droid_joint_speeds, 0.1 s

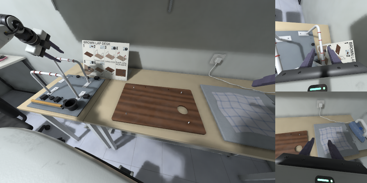R joints 84 62 -57 120 -115 93 55, 536 -303 295, 68 -6 -73, -10 -100 0, 60. L joints 66 83 -44 66 -108 69 82, 509 743 240, 56 31 -77, 79 9 61, 55. Torso joints 271. Base. Head 22 45. Camera 146 31 503, 66 27 -70, 38 -93 0

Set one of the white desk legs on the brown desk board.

[0.00, -0.02, -0.01, -0.02, -0.01, 0.01, 0.00, 0.53, 0.02, -0.35, -0.02, -0.50, -0.14, -0.17, -0.22, 0.57, -0.001, 0.000, 0.000, 0.00, 0.00, 0.00]
